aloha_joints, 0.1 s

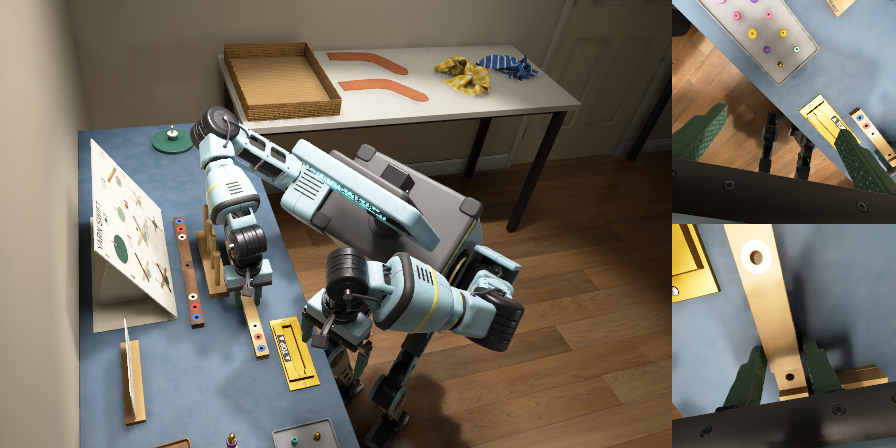R joints -3 137 44 130 114 -64 10, 414 -216 14, -1 1 -100, 83 -56 -1, 37. L joints 164 19 -95 67 120 -110 51, 556 131 265, 0 0 -100, 0 -100 0, 110. Torso joints 227. Base. Camera 1132 450 1147, -64 -40 -65, -60 79 12
[2.869, 0.339, -1.660, 1.161, 2.089, -1.918, 0.888, 1.00, -0.045, 2.385, 0.766, 2.264, 1.995, -1.119, 0.177, 0.34, 0.227, 0.000, 0.000, 0.000]

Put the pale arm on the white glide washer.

[2.869, 0.339, -1.660, 1.161, 2.089, -1.918, 0.888, 1.00, -0.045, 2.386, 0.766, 2.264, 1.995, -1.119, 0.177, 0.00, 0.227, 0.000, 0.000, 0.000]
